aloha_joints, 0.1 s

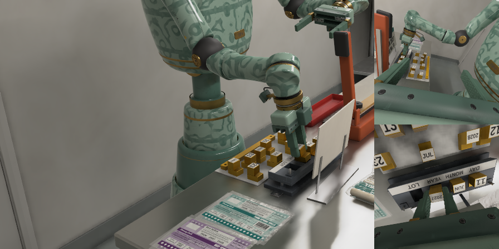R joints 25 -5 21 77 34 -112 23, 485 -287 70, 13 13 -98, 8 99 14, 25. L joints 22 29 -27 100 134 -92 140, 370 62 287, -20 -95 -25, -98 19 7, 110. Torso joints 471. Base. Camera 973 -1316 617, -59 72 -38, 79 60 -8
[0.389, 0.512, -0.471, 1.745, 2.347, -1.613, 2.440, 1.00, 0.441, -0.087, 0.367, 1.336, 0.588, -1.952, 0.403, 0.23, 0.471, 0.000, 0.000, 0.000]

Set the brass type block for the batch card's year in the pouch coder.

[0.390, 0.512, -0.471, 1.745, 2.347, -1.613, 2.440, 1.00, 0.439, -0.086, 0.369, 1.334, 0.582, -1.955, 0.412, 0.00, 0.471, 0.000, 0.000, 0.000]
